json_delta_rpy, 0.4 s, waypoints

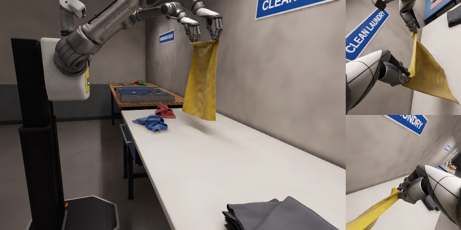R 747 -229 1356, 24 0 -97, 56 -82 14, 0, tips 17 41 134, 28 56 136, 8 55 136, -11 51 132. L 742 17 1356, 24 0 -97, -57 81 -14, 0, tips 17 -44 135, 29 -58 137, 6 -56 135, -11 -52 132. Base. Camera 179 -1204 1227, 33 91 -24, 94 -33 3

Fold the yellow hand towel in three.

{"right": {"position": {"x": 2.9, "y": -2.8, "z": 17.6}, "rotation": {"roll": -0.2, "pitch": -1.3, "yaw": 0.2}, "thumb": {"thumb_x": 3.9, "thumb_y": 31.6, "thumb_z": -14.1}, "index": {"index_x": -7.2, "index_y": -19.3, "index_z": -9.0}, "middle": {"middle_x": -2.6, "middle_y": -10.3, "middle_z": -5.7}, "ring": {"ring_x": 0.0, "ring_y": 0.2, "ring_z": 0.0}}, "left": {"position": {"x": 8.0, "y": 1.1, "z": 17.3}, "rotation": {"roll": 0.0, "pitch": -1.1, "yaw": -0.7}, "thumb": {"thumb_x": 4.4, "thumb_y": -32.0, "thumb_z": -15.6}, "index": {"index_x": -8.3, "index_y": 20.0, "index_z": -8.8}, "middle": {"middle_x": -0.2, "middle_y": 8.2, "middle_z": -4.2}, "ring": {"ring_x": 0.0, "ring_y": -0.2, "ring_z": 0.0}}, "base": {"forward": 0.2, "left": -0.2, "turn_left": 0.0}}
